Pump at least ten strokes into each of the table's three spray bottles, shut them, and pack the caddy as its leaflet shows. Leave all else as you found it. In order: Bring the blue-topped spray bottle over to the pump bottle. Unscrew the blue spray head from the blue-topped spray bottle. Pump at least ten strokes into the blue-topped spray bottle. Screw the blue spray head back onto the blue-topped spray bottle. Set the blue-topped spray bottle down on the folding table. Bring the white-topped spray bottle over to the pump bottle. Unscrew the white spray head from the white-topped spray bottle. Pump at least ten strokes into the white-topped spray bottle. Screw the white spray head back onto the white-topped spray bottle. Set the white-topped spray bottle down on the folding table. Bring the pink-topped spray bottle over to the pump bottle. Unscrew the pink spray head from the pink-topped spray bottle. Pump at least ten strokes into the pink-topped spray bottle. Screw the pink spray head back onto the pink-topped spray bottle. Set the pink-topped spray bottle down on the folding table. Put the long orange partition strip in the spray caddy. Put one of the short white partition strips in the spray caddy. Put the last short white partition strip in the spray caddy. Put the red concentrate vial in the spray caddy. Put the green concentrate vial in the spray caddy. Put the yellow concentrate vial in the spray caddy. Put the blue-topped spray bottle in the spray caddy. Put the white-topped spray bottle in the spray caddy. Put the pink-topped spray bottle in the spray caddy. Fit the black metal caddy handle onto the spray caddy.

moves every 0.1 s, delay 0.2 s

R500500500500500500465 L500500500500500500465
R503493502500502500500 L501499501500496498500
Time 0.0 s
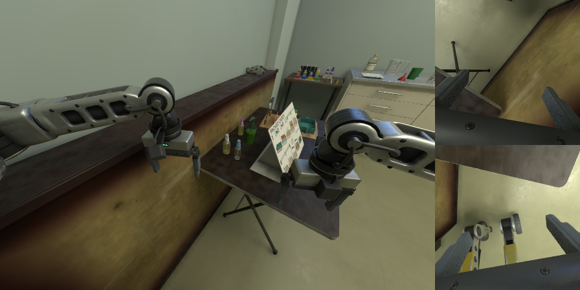C537 R555587303500600500599500485110e617541265 L472579323500600500401500515110e403533301 E509537

R507483506500506500500 L502496501499491495500
R512471510500510500500 L504493502498485491500
R516461513500513500500 L505492503498479488500
R515460514500513500500e500478500 L506491504496476487500e492502493
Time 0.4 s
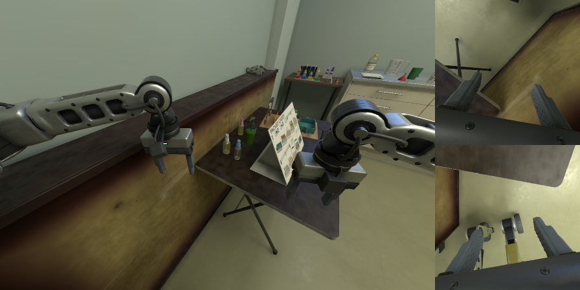C537 R557582304500600500598500479075e617539265 L472578323506600499400506506075e402534300 E509537

R512468511500511500500e499475500 L506490503495476487500e488501492
R508481507500507500500 L506489503494477487500
R503492503 L506489503492477486500
L507490504491477486500
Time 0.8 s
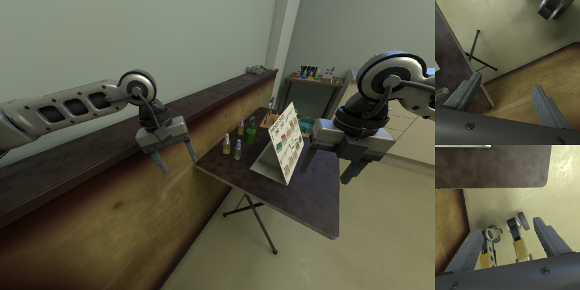C537 R564566310500600500592500461075e617530265 L475573325525597499408524470075e397534296 E509537

R500500500 L506490504490478487500
L506489503489479487500
L506488503488479487500
L505489504486479487500
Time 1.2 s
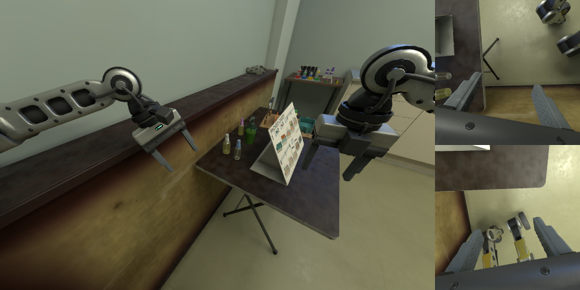C537 R564565310500600500592500461075e617529265 L478569326545589497430534437075e393536292 E509537

L505489504485480487500
L506488504485481488500
L506488503484482488500
L505488503483483487500
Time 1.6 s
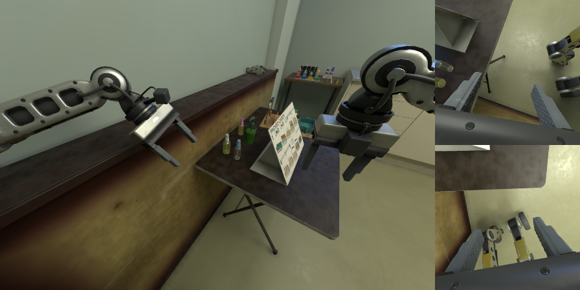C537 R564565310500600500592500461075e617529265 L480564328563578496460528412075e389537288 E509537

L505488504482484487500
L505488504481484487500
L505488503480485487500
L504489503482488489500e497499496
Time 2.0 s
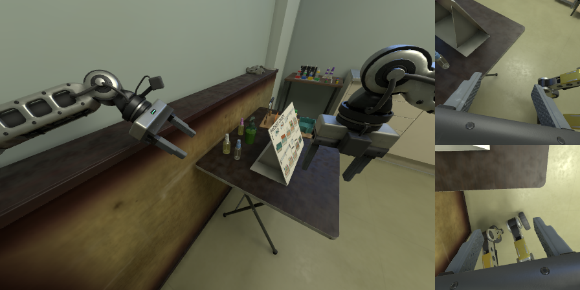C537 R564565310500600500592500461075e617529265 L483558329578563495488507401075e387539286 E509537

L503491503485491492500
L502494502491495495500
hold
L500500500500500499500
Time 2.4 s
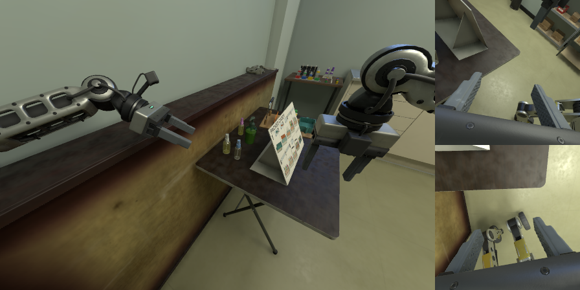C537 R564565310500600500592500461075e617529265 L484554331587550495505482402075e386539284 E509537

hold
L500500500500500500500
R500498500e500497500 L500497500e500497500
R500491500e500490500 L500491500e500491500
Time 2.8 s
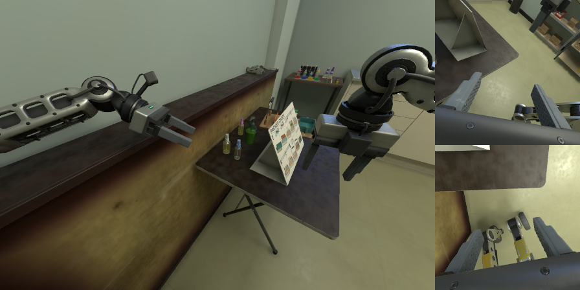C537 R564565310500600500592500461075e617529265 L484553331587548495505481402075e386539283 E509537

R500485500e500484500 L500485499e500485500
R500484500e500484500 L500484499e500483500
R500489500e500488500 L500489500e500488500
hold
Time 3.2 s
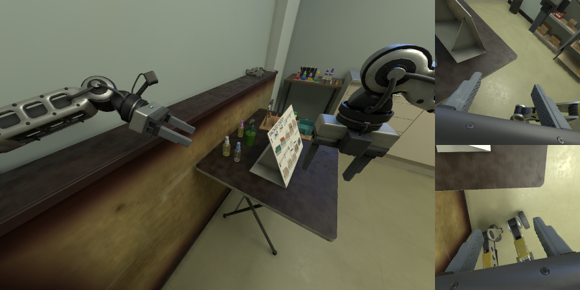C537 R561561312500600500592500461075e614526267 L481549332587548495505481402075e383537285 E509537

hold
hold
hold
hold
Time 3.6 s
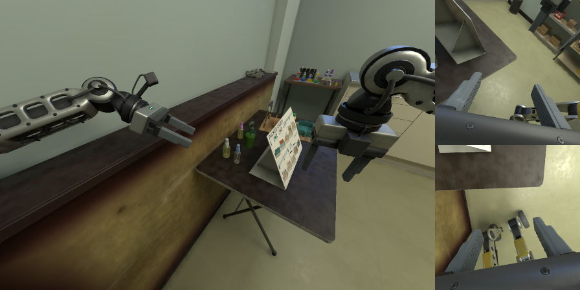C537 R562567310500600500592500460075e615530264 L482555330587548495505481402075e383541283 E509537

B500500494
B500500481
L501500500 B500500465
R501500499 B500500451
L501500500 B500500441
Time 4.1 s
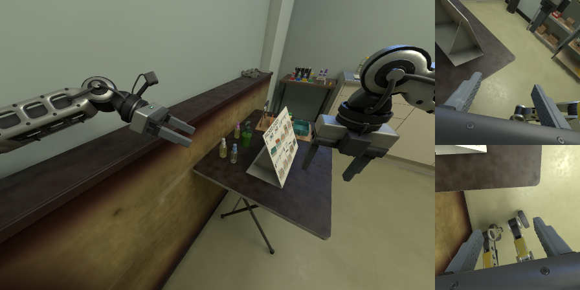C537 R563567309500600500591500459075e615530264 L483555331587548493503481402075e383541283 E509537

L501500500 B500500434
R501500500 B500500431
B500500431
B500500436
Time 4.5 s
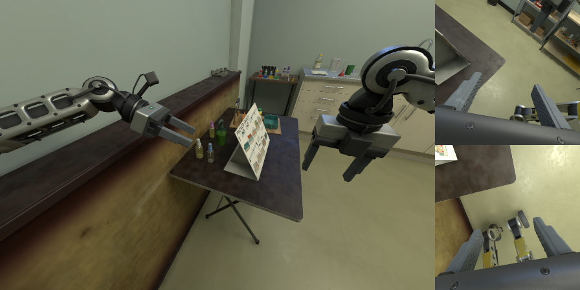C537 R567566308500600500591500458075e618530265 L488555331587548493502481402075e387541283 E509537

B500500445
B500500456
R499500500 B500500470
L499500500 B500500485
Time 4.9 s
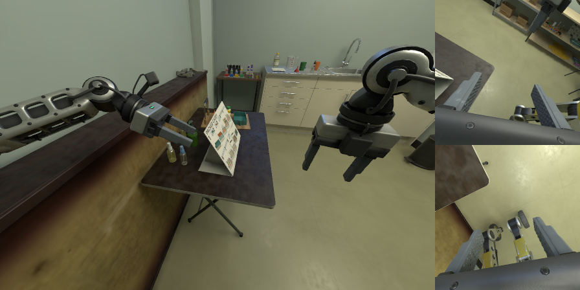C537 R564567308500600500591500458075e615530263 L485555331587548493502481402075e384541284 E509537

R498500501 L498500500 B504500497
B515500501
R500500501 B528500501
B541500499
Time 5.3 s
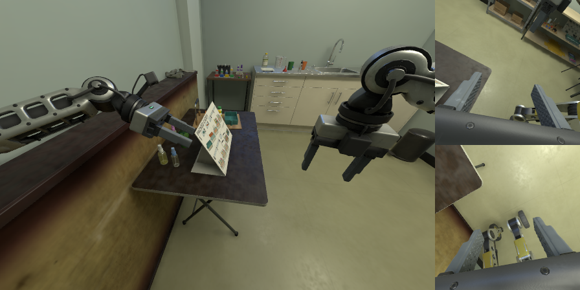C537 R562567310500600500592500460075e615530264 L482555331587548495504481402075e384541285 E509537

B550500499
B557500499
B561500500
B561500500
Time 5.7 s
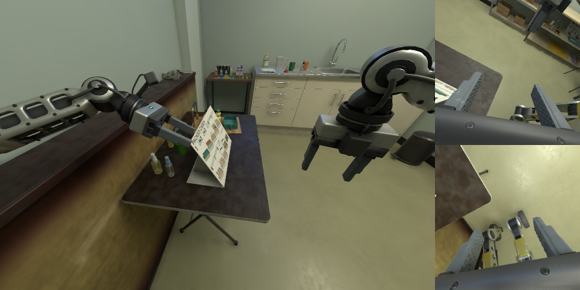C536 R563566311500600500592500460075e616530262 L484555332587548494504481402075e384541283 E509537

B559500499
B553500499
B545500500
B534500500
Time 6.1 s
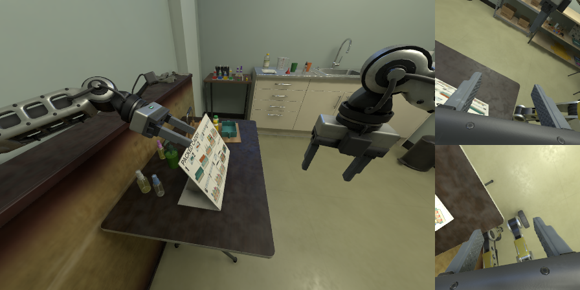C537 R565566313500600500592500462075e618530265 L485555333587548496506481402075e387541281 E509537

B522500500
B509500500
B501500504
B499500513
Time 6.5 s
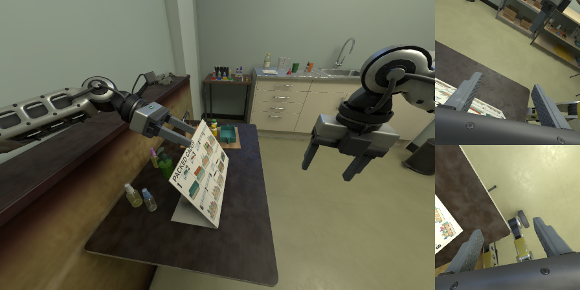C537 R563566310500600500592500461075e617529264 L483554330587548495505480402075e385540282 E509537

B500500523
B500500533
R499500501 L499500500 B501500542
B501500550
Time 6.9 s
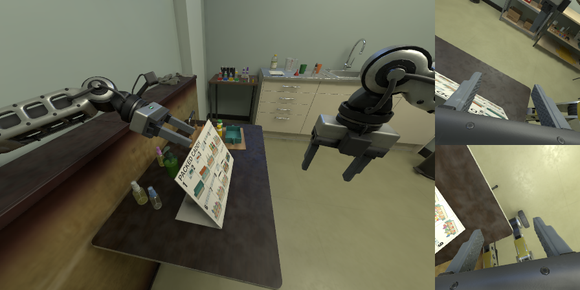C537 R565568310500600500593500462075e620532264 L485556329587548496506481402075e388542282 E509537

B500500557
B500500564
L499500499 B500500570
L499500500 B500500574
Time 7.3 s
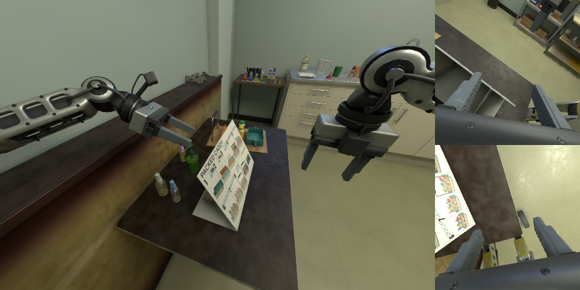C536 R559565311500600500592500462075e614528263 L479553330587548496506481402075e383539285 E509537

R499500500 B500500576
R499500500 B500500578
B500500579
B500500578
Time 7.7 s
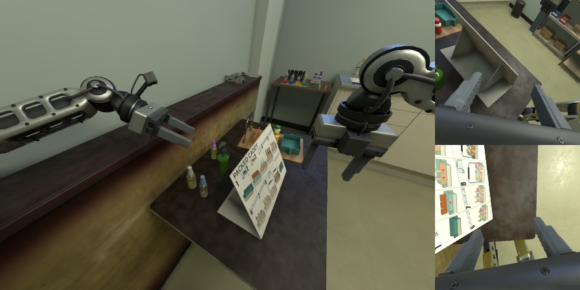C536 R557566309500600500593500463075e614530262 L477555327588548497508481402075e382541280 E509537

B500500576
B500500573
B500500568
B500500562
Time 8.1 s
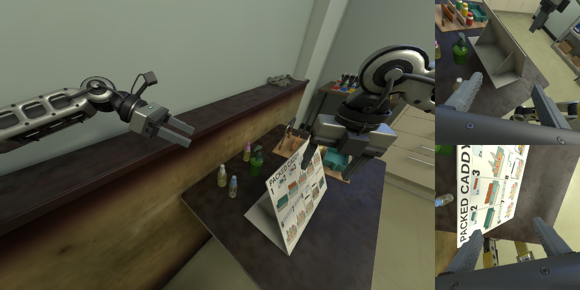C536 R559564312500600500593500463075e615528264 L479552330588548497507481402075e383538283 E509537

B500500556
R501500500 B500500549
L501500500 B500500540
B500500530
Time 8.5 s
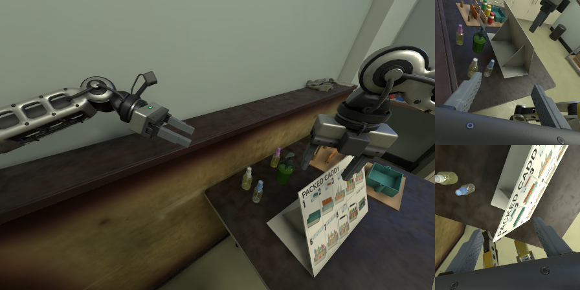C536 R559565310500600500593500462075e614528264 L479553329588548497507481402075e383539281 E509537

R501500499 B500500520
L501500500 B500500511
hold
hold
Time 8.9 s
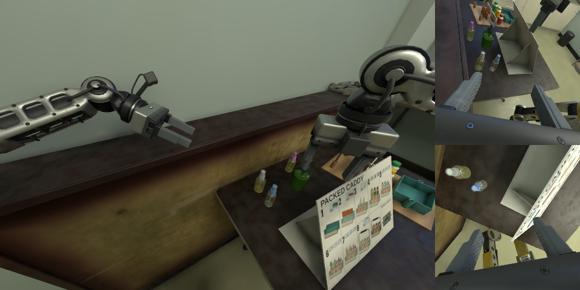C536 R564561304500600500590500457075e615524256 L485549328587548491501481402075e385535284 E509537

hold
hold
E498500
E481503
E453508
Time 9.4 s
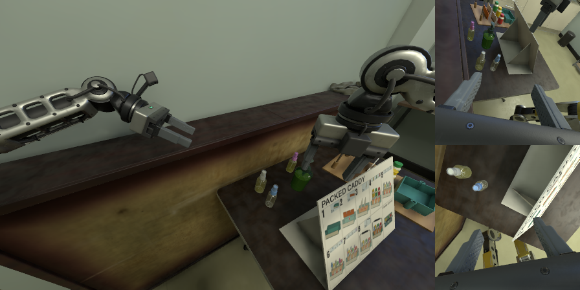C536 R564561304500600500590500457075e615524256 L485549328587548491501481402075e385535285 E509537

E423513
E407515
E412514
E438510
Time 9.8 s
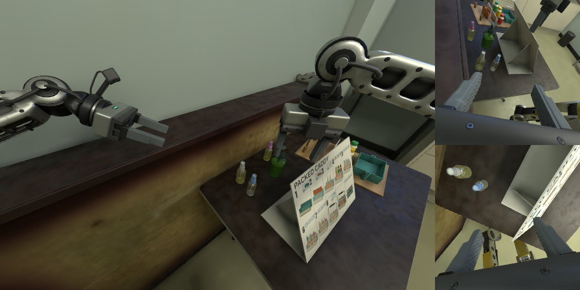C538 R547564318500600500597500476075e607527282 L465552325587548509521481404075e375538263 E497539

hold
hold
hold
hold
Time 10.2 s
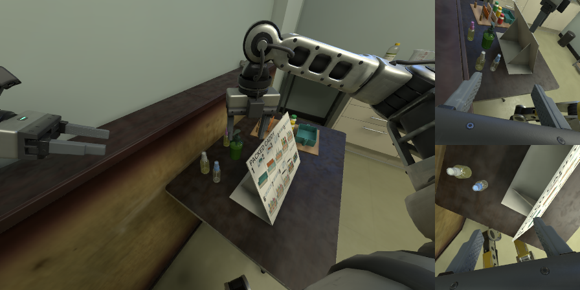C541 R518562328500600500600500507075e586526312 L438551309580548536549481415075e372537222 E481541

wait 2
R499502501500507500475 L509501503501503501500
R498504502500515500500 L518503507503506503500
R497506503500523500500 L527505511504510504500
R495508503500528500500 L533505513505512504500
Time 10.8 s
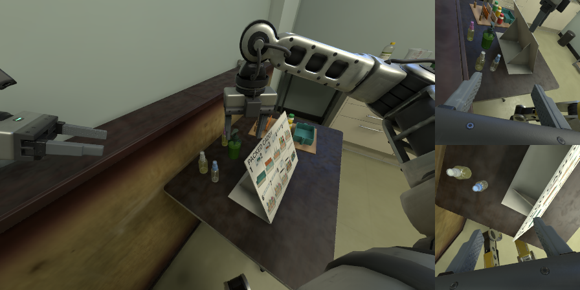C541 R516563328500600500600500504063e585526314 L438551309580549536549482415075e372537222 E481541

R495508503500530500500 L536505514506513504500
R495508503500530500500 L534505514506513503500
R495508503500530500500 L529504511505510502500
R495508503500530500500 L521503508504507502500
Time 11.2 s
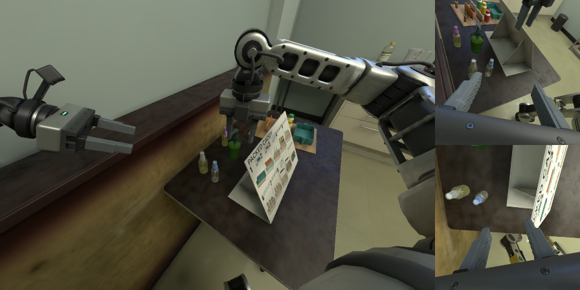C541 R515566330500600500594500465050e583527314 L452553315582551525534491407075e376539237 E481541

R495508503500530500500 L511501504502504501500
R496508503500530500500
R496508502500531500500e498500501 L500500500
R495508502500531500500e498498501
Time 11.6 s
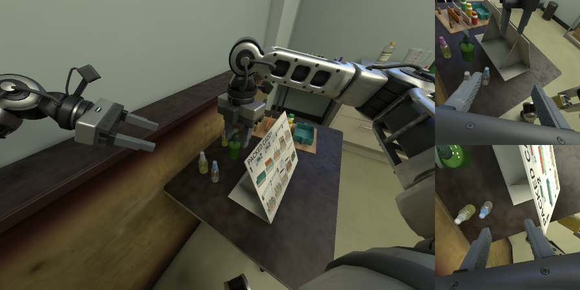C541 R512569331500600500569500427050e581528315 L461554318583552518523497403075e381540247 E481541

R495508503500530501500
R495507504500530500500
R495508503500530500500 L500500500
R495508503501530500500
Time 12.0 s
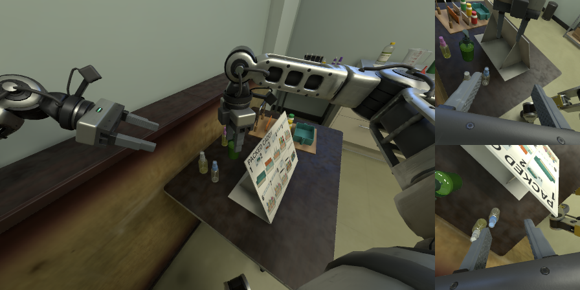C541 R510573332500600500528500404050e580528316 L461554318583552518523497403075e381540247 E481541

R495508503500530500500
R495508503500530500500
R495508503500531500500
R495508503500531500500
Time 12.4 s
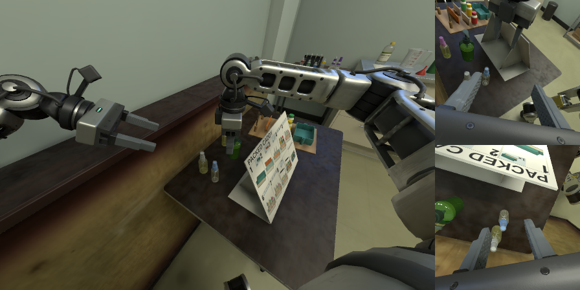C541 R508576333500600500482500402050e578530317 L461554318583552518523497403075e381540247 E481541

R496508503500530500500
R496508503500530500500
R495508503500530500500
R495508503500530500500
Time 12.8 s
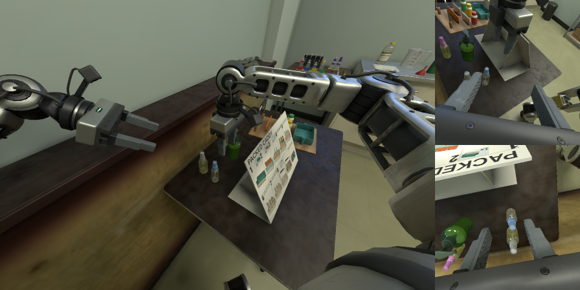C541 R506580335500600500440500420050e576531318 L461554318583552518523497403075e381540247 E481541

R495508503500530500500
R495508503501530500500e494499502
R495508503501530500500
R495507503500531500500
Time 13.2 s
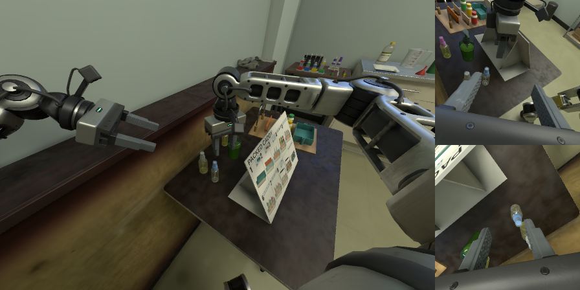C541 R504584336500600499410500455050e574533318 L461554318583552518523497403075e381540247 E481541

R496508503500531500500
R495508503500530500500
R495508503500530500500
R495508503500530500500
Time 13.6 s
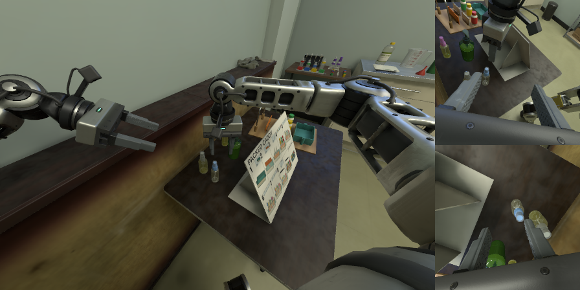C541 R502587338500600500400500501050e572534319 L461554318583552518523497403075e381540247 E481541

R496508503500530500500
R495507503500530500500
R495507503500531500500
R495508503500531500500
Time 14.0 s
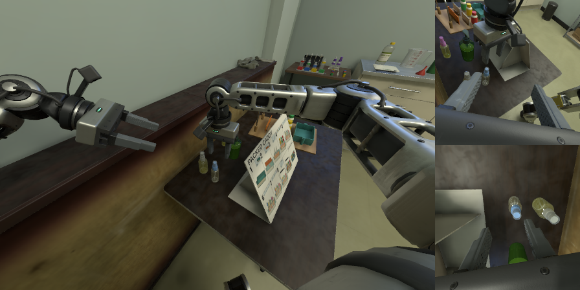C541 R500591339500600500411500545050e569536319 L461554318583552518523497403075e381540247 E481541

R495508503500530500500
R495508503500529500500
R496506502500524500500
R498505502500518500500
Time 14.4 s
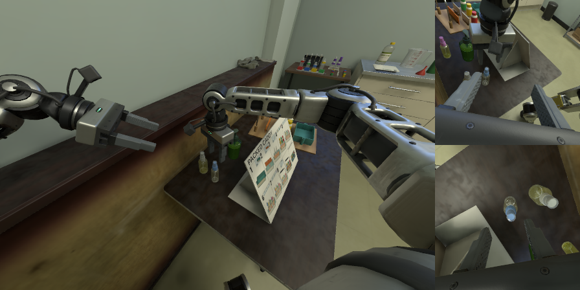C541 R497594340500600500441500581050e567538320 L461554318583552518523497403075e381540247 E481541

R499502501501510500500
hold
R500500500
hold
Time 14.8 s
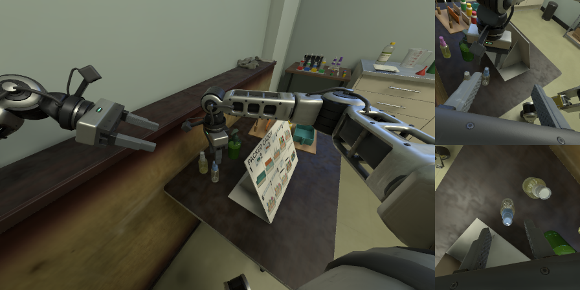C541 R496596341500600500466500594050e565539320 L461554318583552518523497403075e381540247 E481541

hold
hold
R500511500
R500522500
R500524500499500500500
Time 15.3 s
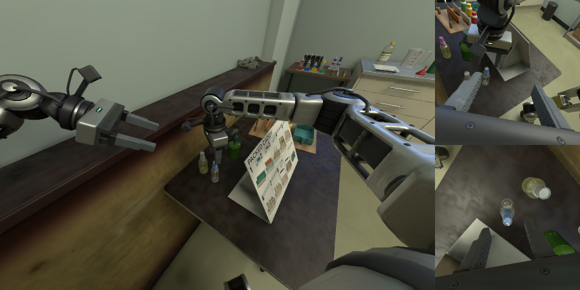C541 R496597341500600501466500594050e565539320 L461554318583552518523497403075e381540247 E481541

R499522500e499506499
R500521499
R500518500
R500511500
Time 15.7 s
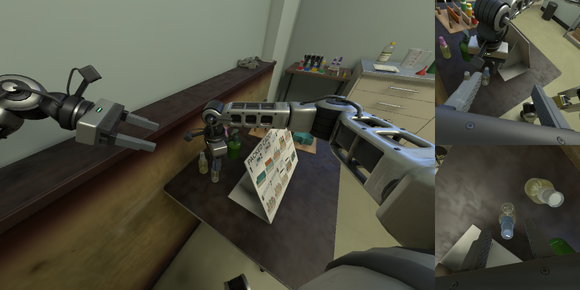C541 R496607341500600500466500594050e565543320 L461554318583552518523497403075e381540247 E481541

hold
hold
hold
R500500500500500500460
R500500500500500500460
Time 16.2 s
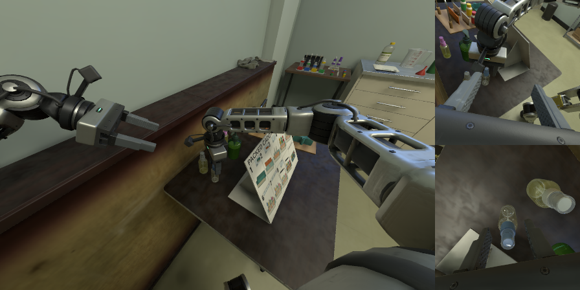C541 R496611341500600500466500594050e564545319 L461554318583552518523497403075e381540247 E481541

R500500500500500500465
hold
hold
hold
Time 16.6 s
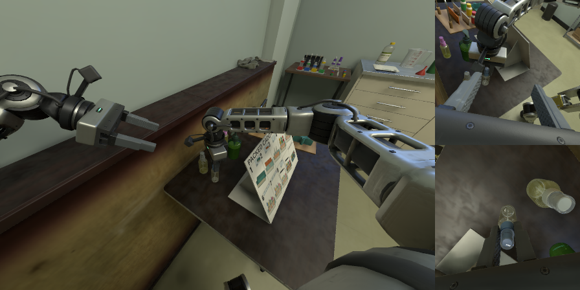C541 R496611341500600500466500594020e564545319 L461554318583552518523497403075e381540247 E481541

R500489500
R499477499500500501500
R495466495499501505500
R489460490497501509500
R486458486497501511500
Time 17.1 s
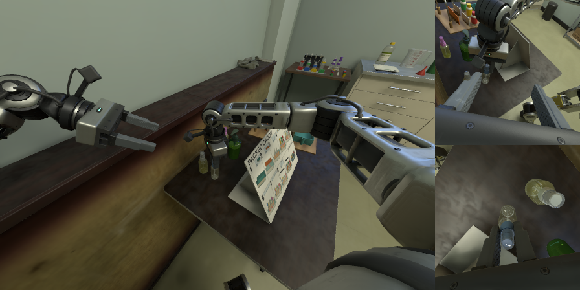C541 R496605340499600500466500594020e565543320 L461554318583552518523497403075e381540246 E481541

R484458485496501512500
R483458484496501513500
R484458484496502513500
R484458484495502513500
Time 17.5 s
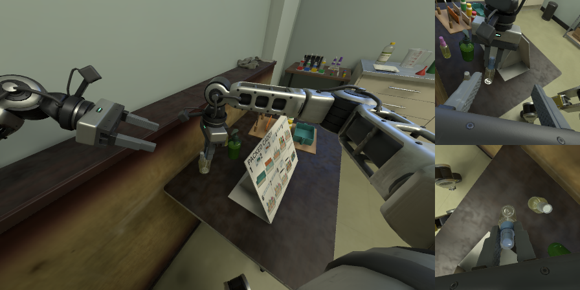C541 R489586334481598495468499595020e569538319 L461554318583552518523497403075e381540247 E481541

R484457485495501513500
R484457485496501512500
R484459485496501512500 L502501500
R487465487496501511500 L509506502
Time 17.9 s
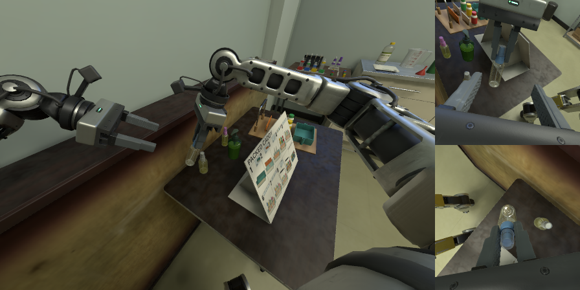C541 R482567327462592489470499595020e571535319 L461554318583552518523497403075e381540247 E481541

R491474491497501508500 L517511504
R495486496 L521513505501500500500
R498496498 L522514504e508502512
L522515504500500500500
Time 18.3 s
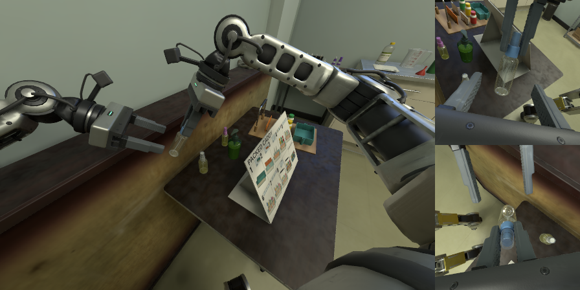C541 R477553322450585486472499596020e572532319 L466558320583552518523497403075e382541249 E481541

L521513505
L513508503
L504503501
hold
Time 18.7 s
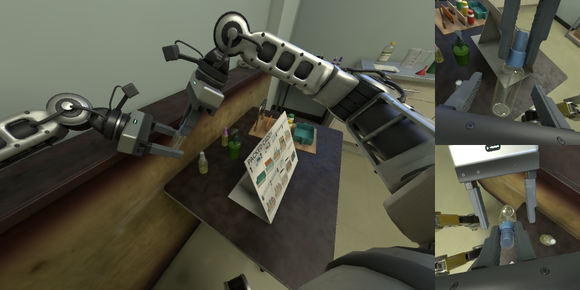C541 R477553322450585486472499596020e571532319 L476563321583552518523497403075e386543254 E481541

hold
L500500500500500500460
L500500500500500500460
L499500500500500500460
L500500500500500500460
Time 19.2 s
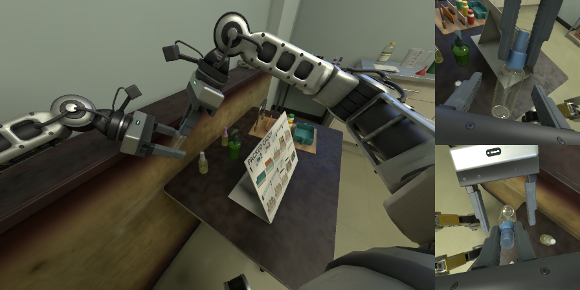C541 R477553322450585486472499596020e571532319 L476564321583552518523497403073e387543254 E481541

L500499500500500500467
hold
hold
hold
R500500501509485503500 L500500500
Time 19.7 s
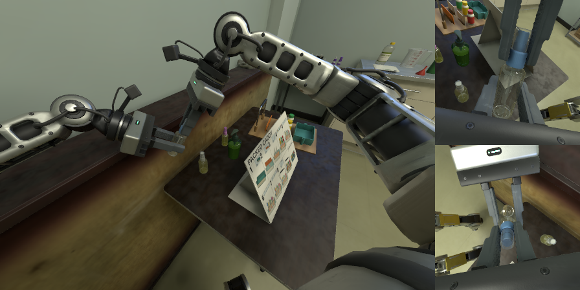C541 R477553322450585485472500596020e571532319 L476564322583552518523498403029e387543254 E481541

R500500501519469506500
R499500500524461507500
R499500500525458507500
R500500500526457507500
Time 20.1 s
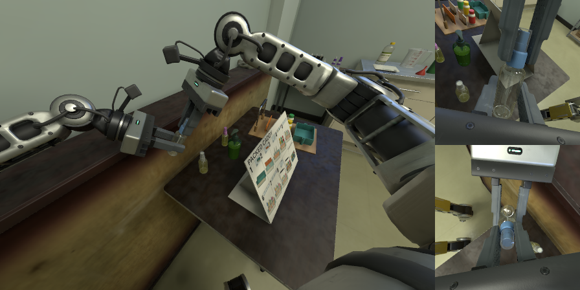C541 R477553322450585486445482582020e571533319 L476564322583553519524498403029e386543254 E481541

R500500500526457508500
R500500500525457508500
R500500500525457508500e499503500
R500500500525457508500
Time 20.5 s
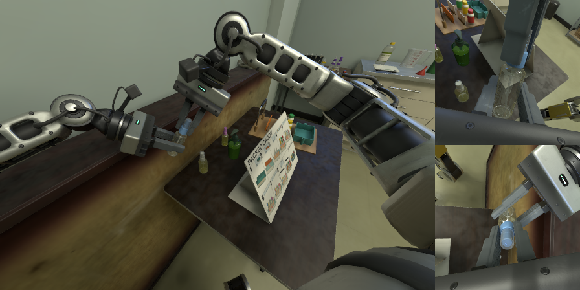C541 R477553322450585486414453520020e570535319 L476564322583553518523497403029e387543254 E481541

R500500500525457508500
R500500500525457508500
R500500500525457508500
R500500500525457508500
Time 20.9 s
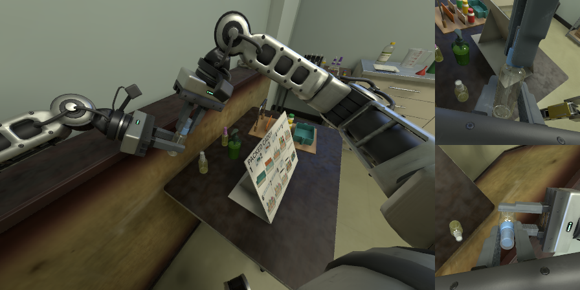C541 R477553322450585486431451447020e570536319 L476564322583553518523497403029e387543255 E481541

R500500500525457508500
R500500500525456507500
R500500500525456507500
R500500500525457507500
